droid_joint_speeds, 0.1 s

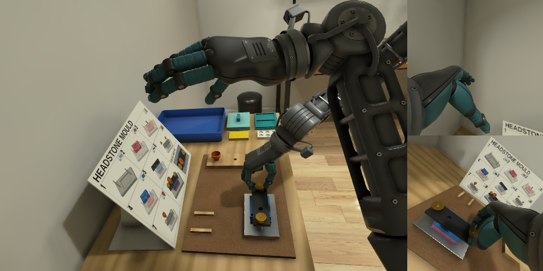R joints 8 44 -42 118 10 -65 49, 445 -183 898, 0 1 -100, 100 9 0, 19, tips 15 29 124, 24 64 125, 6 62 125, -10 43 55. L joints 37 5 -48 121 -41 -95 81, 558 30 1296, 80 -15 -57, -52 -64 -57, 96, tips 15 12 123, 21 -106 124, 4 -106 125, -13 -107 122. Torso joints 559. Camera 465 371 1435, 18 -83 -53, -98 -14 -13

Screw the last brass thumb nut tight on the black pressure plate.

[-0.03, -0.65, 0.08, -0.16, -0.77, -1.09, 1.17, 0.95, 0.000, 0.000, 0.000, 0.000, 0.000, 0.000, 0.000, 0.000, 0.000, 0.000, 0.000, 0.000, 0.01, -0.01, 0.00, -0.01, 0.00, 0.00, 0.00, 0.00, 0.000, 0.000, 0.000, 0.000, 0.000, 0.000, 0.000, 0.000, 0.000, 0.000, 0.000, 0.000, -0.003]
